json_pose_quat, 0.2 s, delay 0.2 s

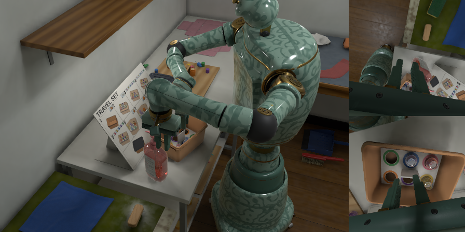R 372 7 909, -1 1 -100, 48 88 1, 25. L 496 342 1116, -1 0 -100, 86 -52 -1, 18. Base. Camera 559 1159 1898, -10 -77 -63, -99 14 -2
{"right": {"position": [0.372, 0.007, 0.909], "rotation": [0.004, -0.249, -0.969, -0.004], "gripper": 0.025}, "left": {"position": [0.496, 0.342, 1.116], "rotation": [0.004, -0.871, -0.491, 0.005], "gripper": 0.018}, "base": [0.000, 0.000, 0.000]}

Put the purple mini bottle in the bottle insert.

{"right": {"position": [0.400, -0.077, 0.909], "rotation": [0.003, -0.253, -0.967, -0.003]}}
